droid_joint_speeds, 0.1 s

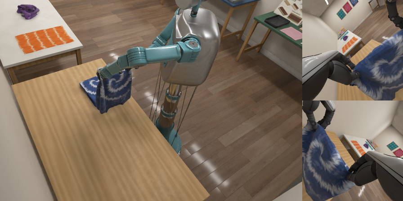R joints 27 -5 -67 93 -22 -111 86, 377 19 393, 9 -6 -99, 86 -50 11, 1, tips 14 41 123, 20 56 125, 3 57 125. L joints 96 27 -145 79 34 8 69, 530 160 393, 7 -8 -99, -64 76 -10, 0, tips 22 -42 123, 23 -58 125, 3 -54 124. Torso joints 675. Base. Camera 247 1283 1504, -4 -67 -75, -99 -7 12

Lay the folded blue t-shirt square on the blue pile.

[0.00, 0.01, 0.00, 0.00, 0.00, 0.00, 0.00, 1.00, 0.000, 0.000, 0.000, 0.000, 0.000, 0.000, 0.000, 0.000, 0.000, 0.00, -0.01, 0.00, -0.01, 0.00, 0.00, 0.01, 1.00, 0.000, 0.000, 0.000, 0.000, 0.000, 0.000, 0.000, 0.000, 0.000, 0.000, 0.000, -0.002, -0.04]
